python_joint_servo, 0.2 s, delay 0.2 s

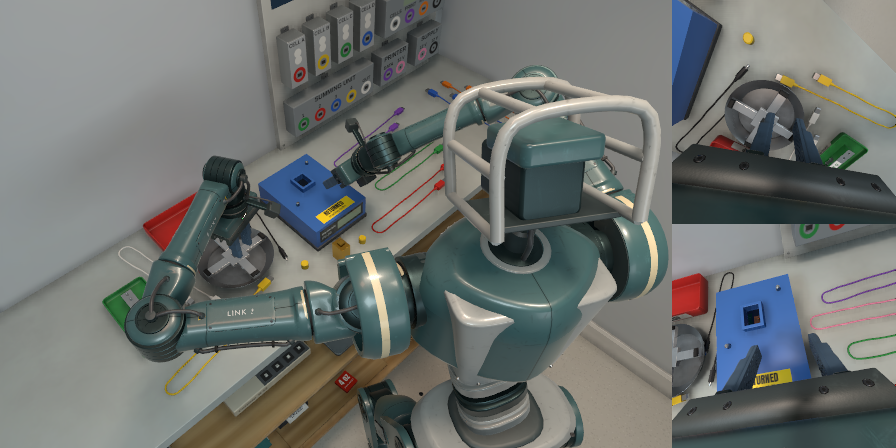R joints 115 -6 -118 89 -105 45 79, 503 155 122, 55 32 -77, 50 -87 -1, 67. L joints 124 89 -115 119 -85 98 -99, 343 407 129, 0 0 -100, -77 63 0, 27. Torso joints 363. Base. Camera -384 357 1003, 64 -14 -76, -23 -97 -2
right.servo_j([2.014, -0.112, -2.062, 1.547, -1.832, 0.784, 1.381])
right.gripper.move(0.067)
left.servo_j([2.169, 1.546, -2.009, 2.070, -1.485, 1.706, -1.730])
left.gripper.move(0.027)
torso.move(0.363)
base.move(0.000, 0.000, 0.000)

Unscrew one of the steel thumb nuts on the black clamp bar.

right.servo_j([1.907, -0.265, -2.023, 1.366, -1.972, 0.826, 1.442])
left.servo_j([2.164, 1.562, -1.988, 2.052, -1.488, 1.727, -1.959])
